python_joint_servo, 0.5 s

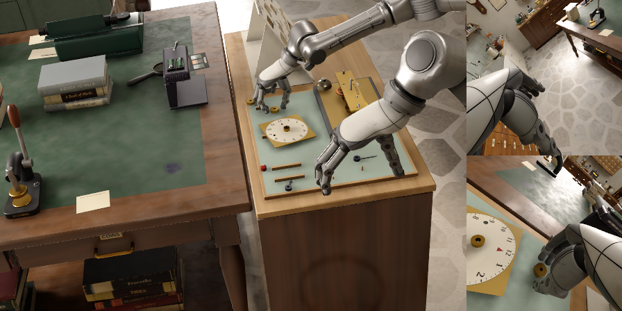R joints 34 66 -45 70 70 -37 11, 691 -608 33, 0 0 -100, 100 -1 0, 34, tips 14 26 134, 25 75 135, 7 76 136, -11 44 71. L joints 74 66 -42 121 70 -96 65, 633 236 435, 0 0 -100, -100 0 0, 104, tips 9 10 133, 25 -112 135, 6 -113 135, -11 -113 131. Torso joints 734. Base. Camera 837 1111 1172, 0 -80 -60, -99 10 -13
right.servo_j([0.601, 1.159, -0.793, 1.226, 1.227, -0.653, 0.193])
right.gripper.move(0.034)
right.move_thumb(0.014, 0.026, 0.134)
right.move_index(0.025, 0.075, 0.135)
right.move_middle(0.007, 0.076, 0.136)
right.move_ring(-0.011, 0.044, 0.071)
left.servo_j([1.283, 1.149, -0.728, 2.107, 1.221, -1.677, 1.135])
left.gripper.move(0.104)
left.move_thumb(0.009, 0.010, 0.133)
left.move_index(0.025, -0.112, 0.135)
left.move_middle(0.006, -0.113, 0.135)
left.move_ring(-0.011, -0.113, 0.131)
torso.move(0.734)
base.move(0.000, 0.000, 0.000)

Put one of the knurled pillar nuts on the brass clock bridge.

right.servo_j([0.601, 1.149, -0.794, 1.214, 1.226, -0.647, 0.186])
right.gripper.move(0.027)
right.move_thumb(0.015, 0.030, 0.134)
right.move_index(0.025, 0.071, 0.135)
right.move_middle(0.007, 0.071, 0.136)
